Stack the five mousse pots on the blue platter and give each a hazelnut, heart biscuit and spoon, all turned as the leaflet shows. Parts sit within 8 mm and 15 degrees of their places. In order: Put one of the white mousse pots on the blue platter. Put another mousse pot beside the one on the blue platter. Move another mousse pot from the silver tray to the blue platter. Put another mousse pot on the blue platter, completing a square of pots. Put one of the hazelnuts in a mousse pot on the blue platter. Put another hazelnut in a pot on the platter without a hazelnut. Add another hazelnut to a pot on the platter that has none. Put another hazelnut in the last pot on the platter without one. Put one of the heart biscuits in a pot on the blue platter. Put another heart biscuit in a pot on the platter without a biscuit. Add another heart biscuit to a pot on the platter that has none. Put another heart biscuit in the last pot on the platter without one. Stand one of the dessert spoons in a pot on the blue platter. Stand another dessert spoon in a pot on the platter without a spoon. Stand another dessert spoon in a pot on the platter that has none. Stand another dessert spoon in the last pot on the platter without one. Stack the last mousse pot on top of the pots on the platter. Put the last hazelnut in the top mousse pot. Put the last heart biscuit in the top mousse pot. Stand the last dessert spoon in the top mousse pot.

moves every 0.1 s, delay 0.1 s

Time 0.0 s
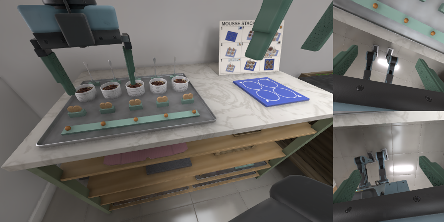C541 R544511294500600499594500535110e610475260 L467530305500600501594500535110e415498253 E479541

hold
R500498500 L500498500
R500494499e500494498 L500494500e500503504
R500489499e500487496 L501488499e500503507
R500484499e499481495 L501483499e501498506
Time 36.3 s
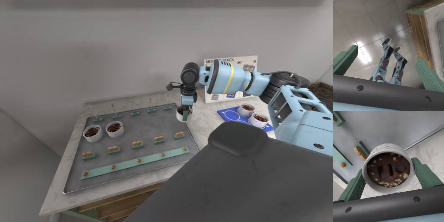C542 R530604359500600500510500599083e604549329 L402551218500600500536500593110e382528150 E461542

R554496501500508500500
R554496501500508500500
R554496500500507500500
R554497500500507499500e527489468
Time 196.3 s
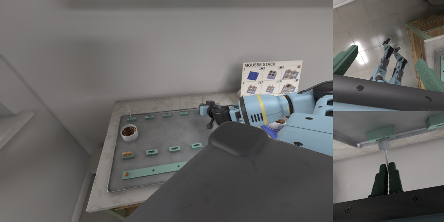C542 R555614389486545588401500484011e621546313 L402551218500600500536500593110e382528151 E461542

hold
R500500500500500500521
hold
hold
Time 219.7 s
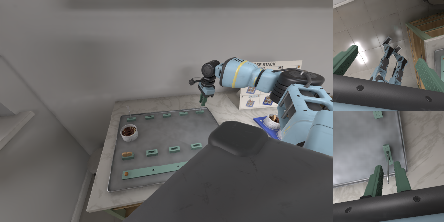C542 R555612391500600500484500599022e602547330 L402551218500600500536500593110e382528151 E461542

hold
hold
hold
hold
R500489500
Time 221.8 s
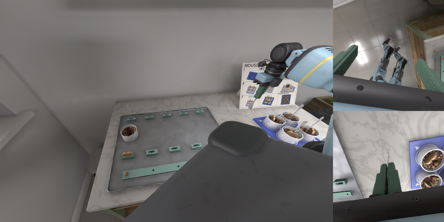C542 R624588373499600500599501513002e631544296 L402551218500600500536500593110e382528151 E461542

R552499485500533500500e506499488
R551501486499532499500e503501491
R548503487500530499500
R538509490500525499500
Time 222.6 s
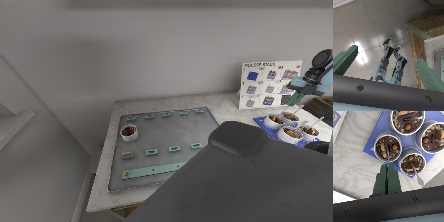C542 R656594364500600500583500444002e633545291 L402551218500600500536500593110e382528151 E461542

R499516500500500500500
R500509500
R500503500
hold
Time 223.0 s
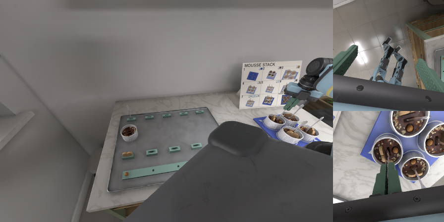C542 R656600365500600500583500444002e633546290 L402551218500600500536500593110e382528151 E461542

hold
R501501501500499500500
R501503501500498499500
R501505501
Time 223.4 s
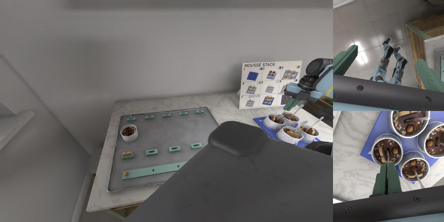C542 R656600365500600500583500445002e633546291 L402551218500600500536500593110e382528151 E461542

R501507500
R500510500
R500512500
R500510500
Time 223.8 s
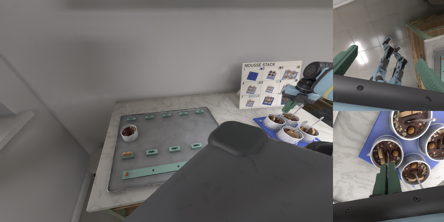C542 R656604365501600500584499445002e633547291 L402551218500600500536500593110e382528151 E461542

R500506501
R500503500
R500501500
hold
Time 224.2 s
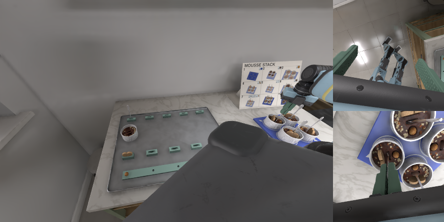C542 R656606365500600500584500445002e633547291 L402551218500600500536500593110e382528151 E461542

hold
R500500500500500500510
R500500500500500500506
hold
hold
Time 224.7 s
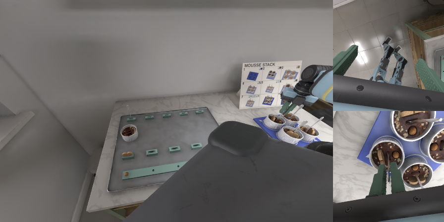C542 R656606365500600500584500445006e633547291 L402551218500600500536500593110e382528151 E461542

R500500500500500500534
hold
hold
hold
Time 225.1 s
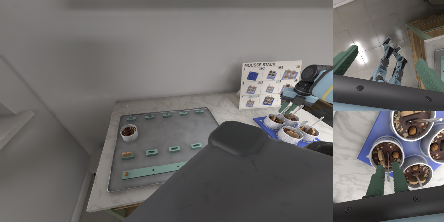C542 R656606365500600500584500445032e633547291 L402551218500600500536500593110e382528151 E461542

hold
hold
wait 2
R500477500
R498456500500499500500
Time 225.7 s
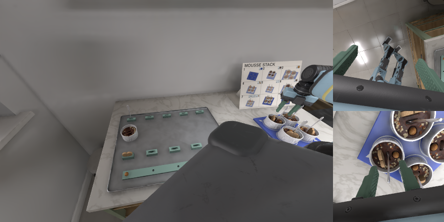C542 R656602365500600500584500445040e633546291 L402551218500600500536500593110e382528151 E461542

R487457498500494500500e502493497
R475470498500489500500e502499492
R462481497500485500500
R452488496500482500540
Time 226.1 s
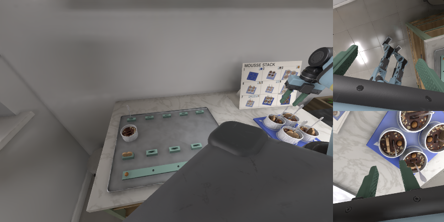C542 R647588364501600500591499458040e635544288 L402551218500600500536500593110e382528151 E461542

R447492496500481501540
R446496495499481501540
R445499495499481501539e500503501
R444500496500481501500e499504504
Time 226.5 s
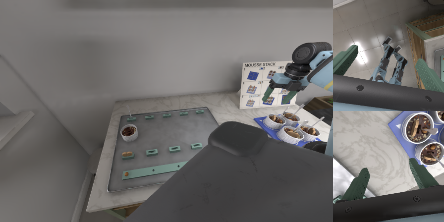C542 R623586361501600500599499486090e635545286 L402551218500600500536500593110e382528151 E461542

R445501496500481501500e497502509
R445502496499481500500e496501511
R445502496500481500500e494500516
R445503496500481501500e493499518
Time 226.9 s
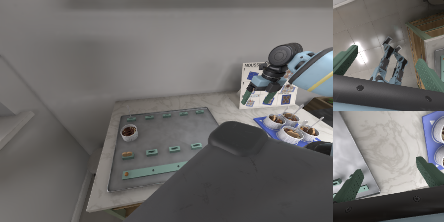C542 R599586359501600501599499514100e633545291 L402551218500600500536500593110e382528151 E461542

R446504496500482501500e491499521
R446504495499482501500e488499525
R445504495499481501500
R445505495500481500500
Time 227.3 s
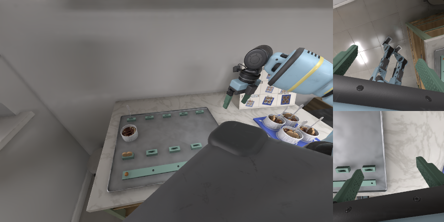C542 R575588357500600500591500542100e628545302 L402551218500600500536500593110e382528151 E461542

R446505496500481500500
R447506496500481501500
R446506496500482501500
R446507495500482500500
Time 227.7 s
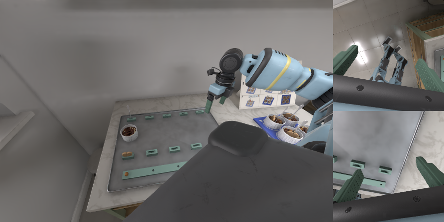C542 R552591355500600500576500565100e618544316 L402551218500600500536500593110e382528151 E461542

R446507495500481500500
R446507495500481500500
R446508495500482501500e460499530
R446508495500482501500
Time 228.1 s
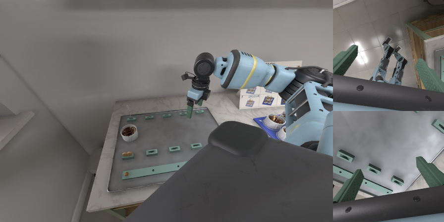C542 R528594352500600500554500584100e602544330 L402551218500600500536500593110e382528151 E461542

R447508495500481501500
R447510495500481500500
R446510496500481500500
R446510495500481500500e451502516
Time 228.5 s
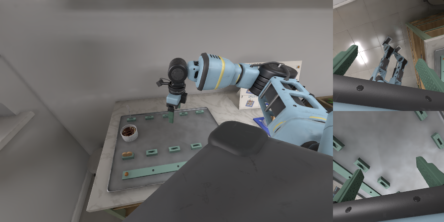C542 R505598350500600499528500596100e582545340 L402552218500600500536500593110e382528151 E461542

R447511495500482501500e451501512
R448511495501482501500
R448512495501481500500
R448513495500481500500
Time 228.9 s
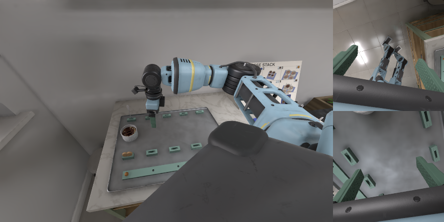C542 R482603348500600500500500600100e559547344 L402551218500600500536500593110e382528151 E461542

R448515495500482500500
R450517495500482501500
R454519495500484501500e454507492
R460520497501487501500
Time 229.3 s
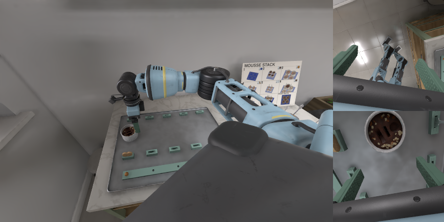C542 R460611346501600499473501596100e537551342 L402552218500600500536500593110e382528151 E461542

R472518498501492501500
R484517499
R494510501
R499503501
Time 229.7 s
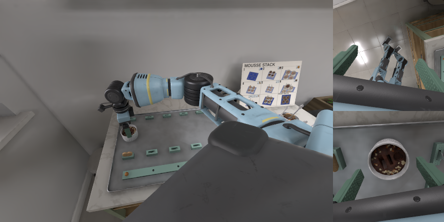C542 R452617345500600500466500594100e529554339 L402552218500600500536500593110e382528151 E461542

hold
hold
R500507499
R500514499500499499500
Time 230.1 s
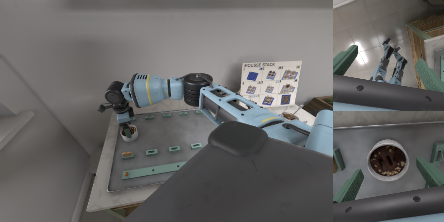C542 R451618345500600500466500594100e529554339 L402552218500600500536500593110e382528151 E461542

R500518499
R499517499
R500513500
R501509500
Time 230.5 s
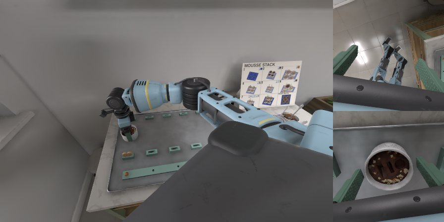C542 R451625345500600500466500594100e527558338 L402552218500600500536500593110e382528151 E461542

hold
hold
R499500501500500500476
hold
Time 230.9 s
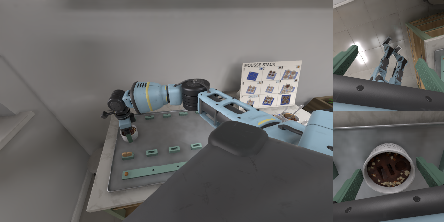C542 R451626345501600500466500594098e527559338 L402552218500600500536500593110e382528151 E461542

R500500500
hold
hold
hold
R500476500500500500492
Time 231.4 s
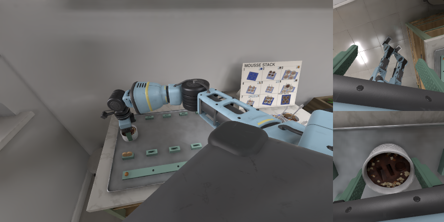C542 R451626345501600500465501594082e527559338 L402552218500600500536500593110e382528151 E461542

R502454500e506475506
R509450500500501501500e514473508
R521462499500502500500e523481509
R533466502500502500500e534484510
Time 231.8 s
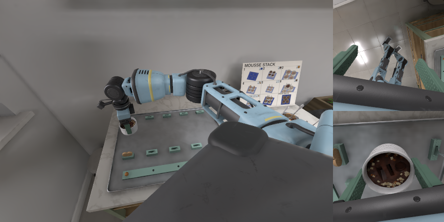C542 R456608345500600500467500594082e534549341 L402551218500600500536500593110e382528151 E461542

R543469503500502500500e543485509
R548471503500502500500e548486507
R550473502500502500500e549489504
R551476502499502500500e550491501
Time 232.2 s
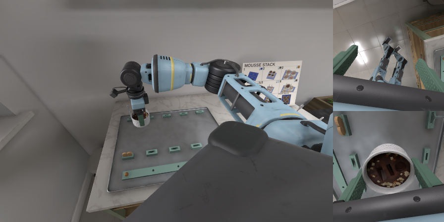C542 R476596346500600501470499595082e554543344 L402551218500600500536500593110e382528151 E461542

R552476503499502500500e551491497
R553479502500502499500e549493494
R553479502500503500500e550493490
R554481502
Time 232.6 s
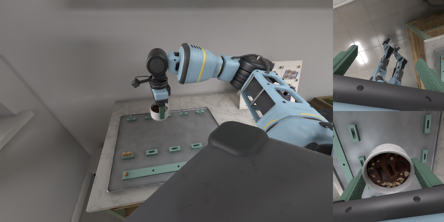C542 R499586347500600500473500596082e576540342 L402551218500600500536500593110e382528150 E461542

R554480503500502500500
R555483503500503499500
R555483503
R555483503500502500500
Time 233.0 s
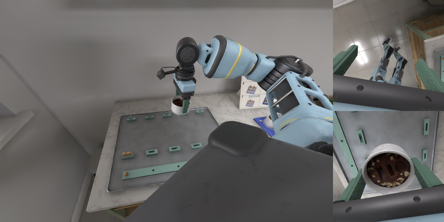C542 R522579348500600500476500597082e597540333 L402551218500600500536500593110e382528150 E461542

R555484503500502500500
R556485502500503499500
R556486502
R555487503499502500500
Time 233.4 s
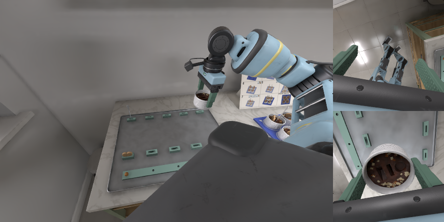C542 R546572349500600501480499598082e614541320 L402551218500600500536500593110e382528151 E461542

R555488503499503500500
R556489502
R556490502500502500500e522509470
R556490502500503500500e520506469
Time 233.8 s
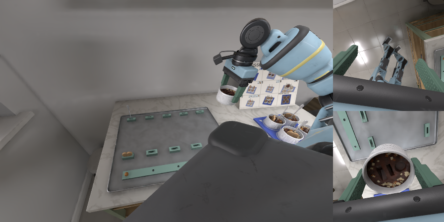C542 R571568351499600500483500599082e626544306 L402551218500600500536500593110e382528151 E461542

R556492502e519497467
R556493503501502499500e516488468
R556493503501503499500e514484468
R556493502e511479469
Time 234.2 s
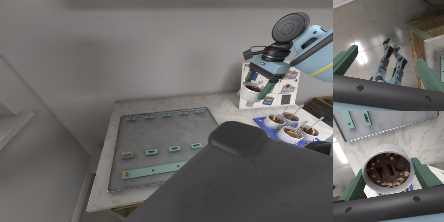C542 R595565352499600500487500599082e633541292 L402551218500600500536500593110e382528151 E461542

R556495502500502499500e508474470
R555498503500503499500e505472472
R555499503e502471476
R556502503501502499500e499471482
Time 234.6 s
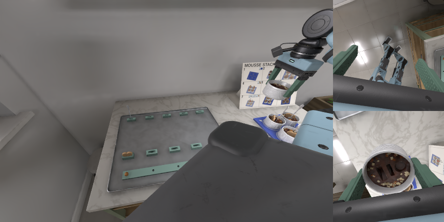C542 R619564353499600499490501599082e635529280 L402551218500600500536500593110e382528151 E461542

R556504503501503499500e498483490
R556508502e499495498
R554513502500502500500e500504504
R553518503500503500500
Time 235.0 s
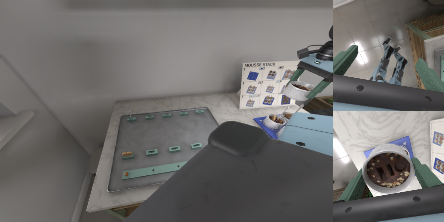C542 R644567354499600500493500600082e635525278 L402551218500600500536500593110e382528151 E461542

R551524503
R546531502500502499500
R540538502500503499500
R529543502
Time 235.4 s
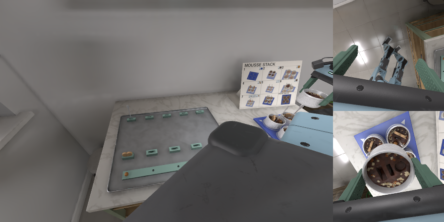C542 R664580355499600500497500600082e635530284 L402551218500600500536500593110e382528151 E461542

R519544502500502499500
R510537501500501499504
R504527501
R501514500500500500500
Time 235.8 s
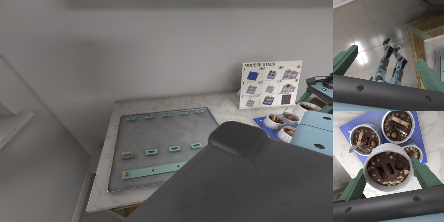C542 R670596355500600500498500600082e634536286 L402551218500600500536500593110e382528150 E461542

hold
R499499500
hold
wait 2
R499510500500502500500
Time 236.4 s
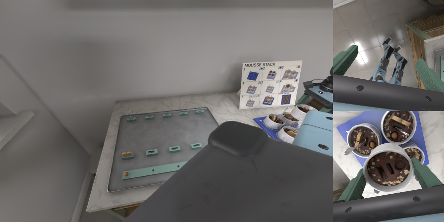C542 R670597355500600500498500600082e635537287 L402551218500600500536500593110e382528151 E461542

R498521499500503500500
R498526499500502500500
R499525500500501500500
R499519500
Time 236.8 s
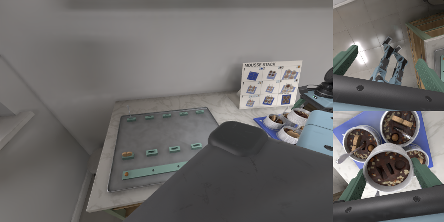C542 R669607355500600500502500600082e635540287 L402551218500600500536500593110e382528151 E461542

R500511500
hold
hold
hold
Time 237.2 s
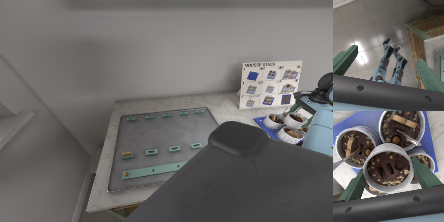C542 R669611355500600500502500600082e634541287 L402551218500600500536500593110e382528151 E461542

R500500500500500500516
hold
hold
hold
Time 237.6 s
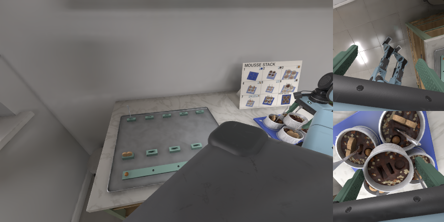C542 R669611355500600500502500600098e635541288 L402551218500600500536500593110e382528151 E461542

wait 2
R500477499
R499455500
R493452500
R484461501
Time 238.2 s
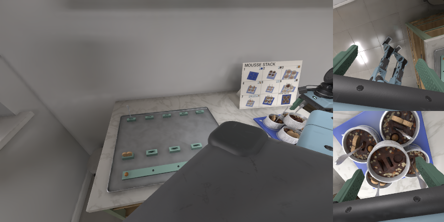C542 R669599355500600500502500600098e635536286 L402551218500600500536500593110e382528151 E461542

R471468502
R458474502500501500460
R451481501500501500460
R448487501500500501460
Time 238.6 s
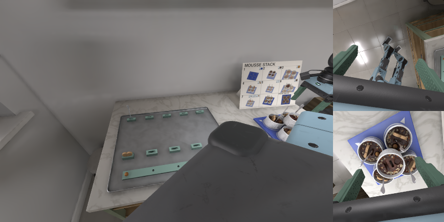C542 R654586356500600501503499600083e636530280 L402551218500600500536500593110e382528151 E461542

R446492501499500501460
R445495500499501501467
R445497498
R445499497
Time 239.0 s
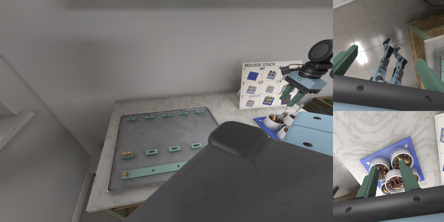C542 R631582356500600500503500600028e635528278 L402551218500600500536500593110e382528151 E461542

R445501497e499502507
R445502496e499504509
R446503495e498503512
R445504493e496503515
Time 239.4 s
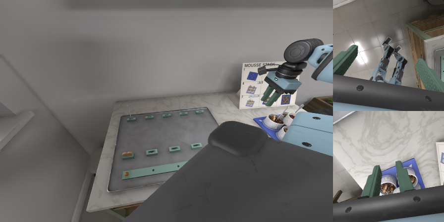C542 R607583354500600500503500600028e635529282 L402551218500600500536500593110e382528151 E461542

R446505492500501500500e495504518
R446506492
R447506491
R447508489
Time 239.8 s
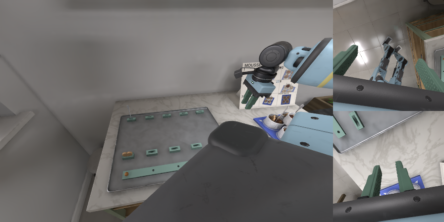C542 R584585350501600500504500600028e632531291 L402551218500600500536500593110e382528151 E461542

R447508488
R447508487
R448509486500501501500
R449509486
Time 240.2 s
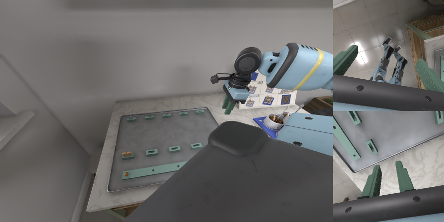C542 R561588344501600500504500600028e626535305 L402551218500600500536500593110e382528151 E461542

R449510484
R449511483
R449511482499500501500
R450511481e460524535
